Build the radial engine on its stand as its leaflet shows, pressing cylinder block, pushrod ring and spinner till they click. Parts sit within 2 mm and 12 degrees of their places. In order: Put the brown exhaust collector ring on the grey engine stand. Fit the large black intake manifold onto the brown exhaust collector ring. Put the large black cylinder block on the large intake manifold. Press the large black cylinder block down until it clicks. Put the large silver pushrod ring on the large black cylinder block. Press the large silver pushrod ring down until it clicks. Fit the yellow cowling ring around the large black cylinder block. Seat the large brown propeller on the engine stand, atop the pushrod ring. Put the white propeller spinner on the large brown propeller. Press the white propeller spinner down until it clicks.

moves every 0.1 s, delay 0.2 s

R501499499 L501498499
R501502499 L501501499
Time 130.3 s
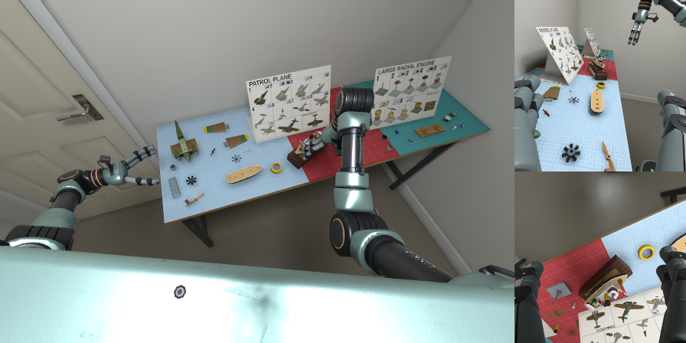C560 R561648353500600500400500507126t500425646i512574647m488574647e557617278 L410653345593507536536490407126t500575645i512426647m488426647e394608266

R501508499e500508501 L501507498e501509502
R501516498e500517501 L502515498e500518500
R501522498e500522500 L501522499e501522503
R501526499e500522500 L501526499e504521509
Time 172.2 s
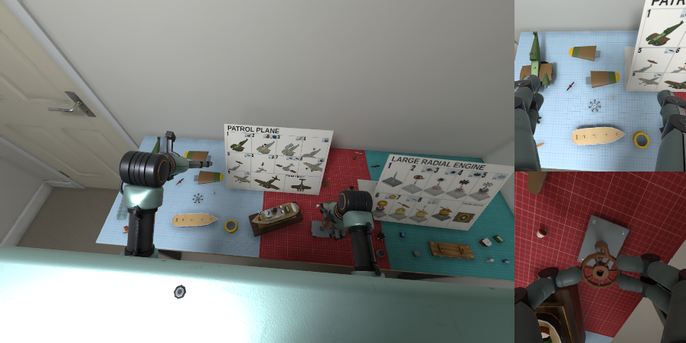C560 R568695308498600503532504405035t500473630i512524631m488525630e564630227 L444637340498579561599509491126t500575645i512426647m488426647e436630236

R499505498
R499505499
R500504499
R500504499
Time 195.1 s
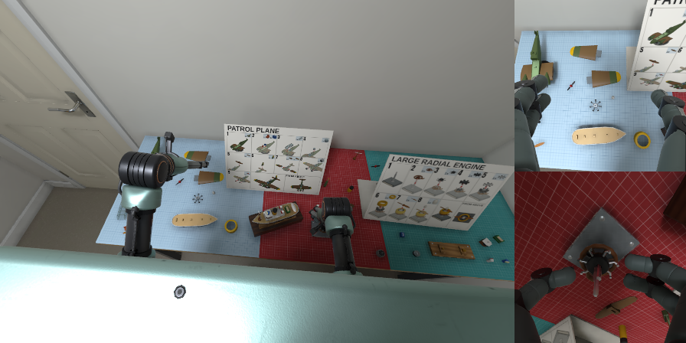C560 R568704308515599506438504578048t500466629i512532630m488531631e554630227 L443638339498579561599508492112t500566646i512436647m488436647e434629235

R500472500501503501500 L487510494499495499500t500494500i500511500m500511500
R501471502503508501500 L484513493499494499500t500494500i500511500m500511500
R502473503505512501500 L482515493499493499500t500494500i500511497m500511497
R502476504506516502500 L481516492499493499500t500493499i500511492m500511492
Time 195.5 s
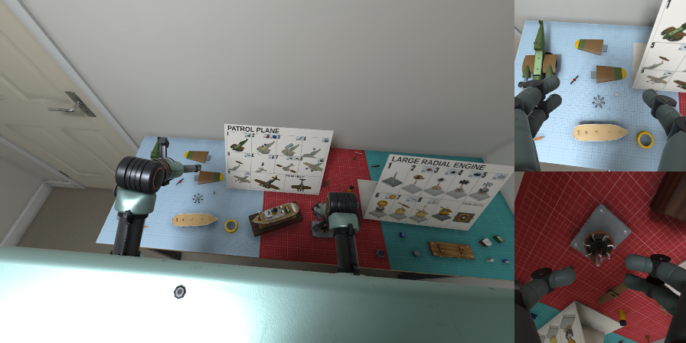C560 R568692309514599508442502582048t500466629i512532630m488531631e553629225 L437643337495581559600507500089t500556646i512450647m488450647e423627231

R502478505508520502500 L481516491500493499500t500492499i500512486m500512486
R503479506509522503500 L481516491500493499500t500491497i500510487m500510487
R503480507509523504500 L481516491499493499500t500491493i500504493m500504493
R504480507509523505500 L481516491499493499500t500491490i500502496m500502496
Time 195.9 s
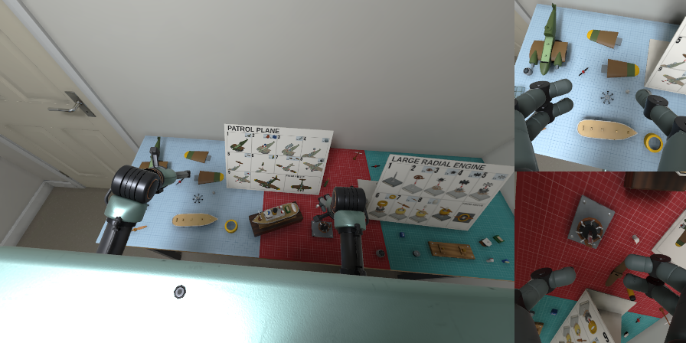C560 R569684311514598514463492592048t500466629i512532630m488531631e553629224 L429650334491581558599505509066t500548645i512465636m488465636e414624228

R504480507510523505500 L481517492500493499500t500492491
R503479507510523506500 L480517492500493499500t500496494
R503479507509523506500 L480517491500492499500t500497496
R503479507509523507500 L481516491500492499500t500497495
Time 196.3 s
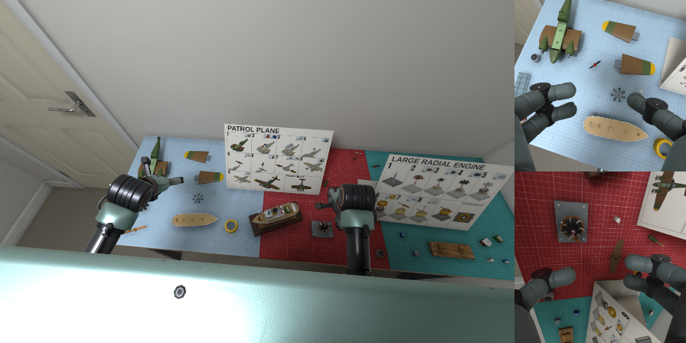C560 R570675315513596523497477597048t500466629i512532630m488531631e555629223 L421657331486582556598503519051t500536635i512468630m488468630e405618224

R503480507510523507500 L481516492500493500500t500497501i500502500m500502500
R503480506510523508500 L481516492500493500500t500494501i500506499m500506499
R504480506509522508500 L481516491500493500500t500500498i500499500m500499500
R504480507509522509500 L481516492500492500500t500501497
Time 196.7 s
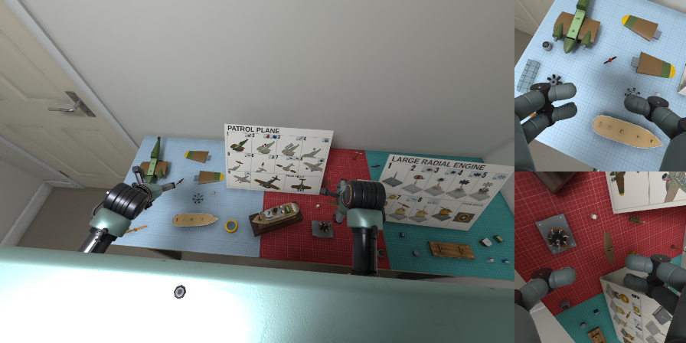C560 R571666319512594532532466588048t500466629i512532630m488531631e557629223 L412665328481582554595503530047t500533632i512469630m488469630e398613222

R503480507509522510500 L481516492501492500500i500497501m500497501
R503479507509522510500 L481517492501493499500
R504479507509522511500 L481517492500493499500
R503480507510522511500 L480517491500492500500
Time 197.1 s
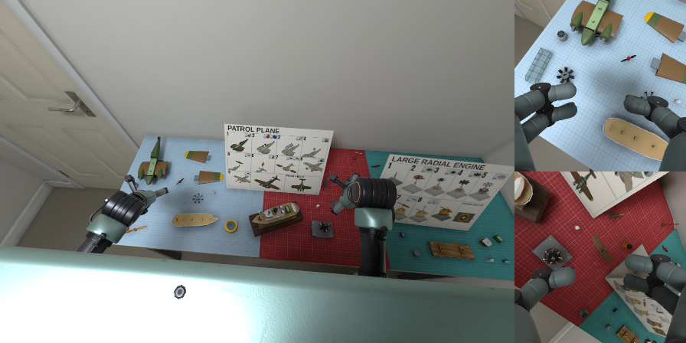C560 R572657322511590541566462565048t500466629i512532630m488531631e560629223 L403673324475582552591501542047t500533630i512468631m488468631e394610219

R503480507509521511500 L481516491500492500500
R503480506509520512500 L482515492500493500500
R504479507509520513500 L482515493501494500500
R504481506509520513500 L484513493501494500500
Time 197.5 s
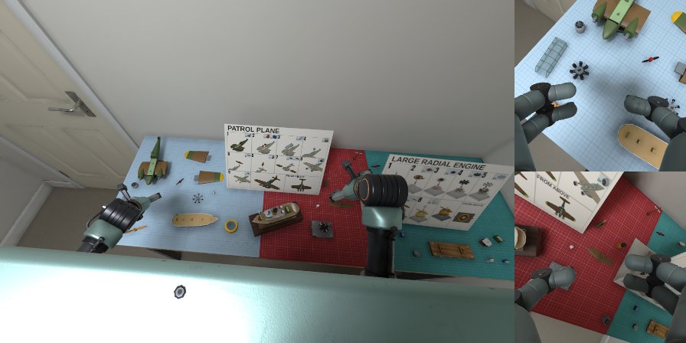C560 R573648326511586550588469535048t500466629i512532630m488531631e564630224 L394681321470582548586501552047t500533630i512468631m488468631e393609219

R504481506509520513500 L486512493500494500500
R503483505507517511500 L489509495500495500500
R502485505506513510500 L491507496501497500500
R502489504505510508500 L494505497501498500500
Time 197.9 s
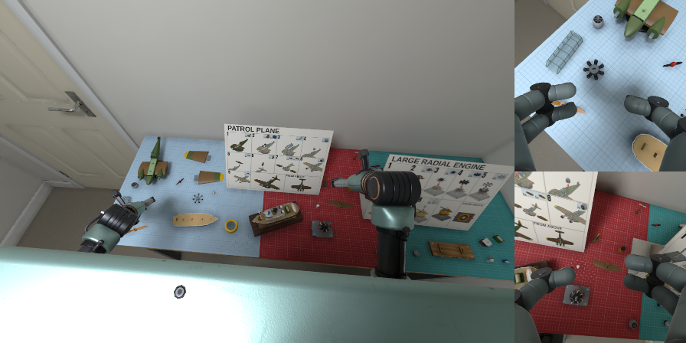C560 R574641329510582556598482509048t500466629i512532630m488531631e568629225 L388686319467582546582501558047t500533630i512468631m488468631e393608219

R502493502503507505500 L496503497500498500500
R501496500
R500498499501501501500
hold
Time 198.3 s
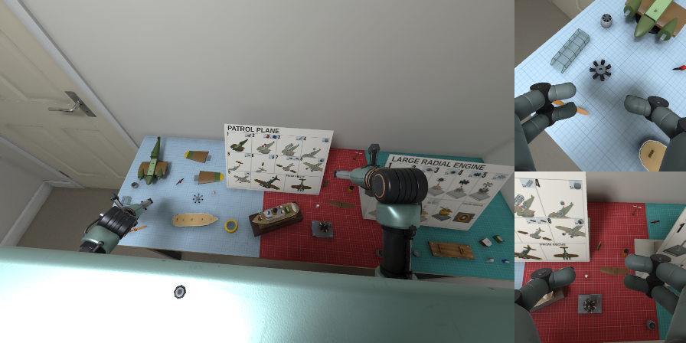C560 R575637331510580559600492495048t500466629i512532630m488531631e571629227 L386688317465582546580500561047t500533630i512468631m488468631e393608219

hold
R501500499
hold
hold
L501499499
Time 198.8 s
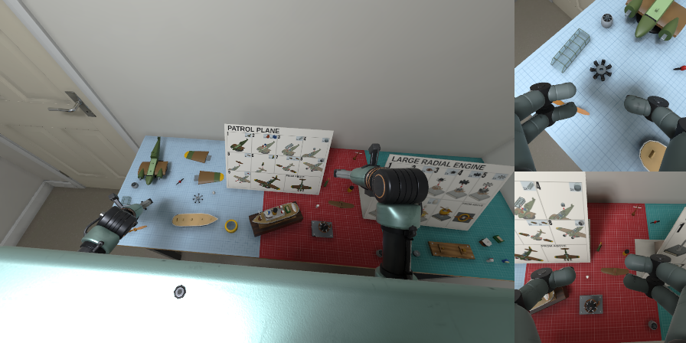C560 R575637331510580560600492494048t500466629i512532630m488531631e571629226 L386688318465582546580500561047t500533630i512468631m488468631e393609219

hold
L501499499
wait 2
L500500500498504502500
L500500501495510504500
L499501502491518508500
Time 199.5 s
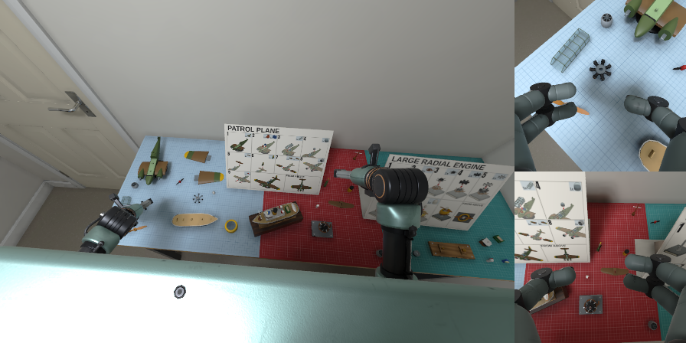C560 R575637331510580560600492495048t500466629i512532630m488531631e571629226 L386688318465582546580501560047t500533630i512468631m488468631e393609219

L498503502487525511500
L497504503485528512500
L497503503484531512500
L498503504485533512500
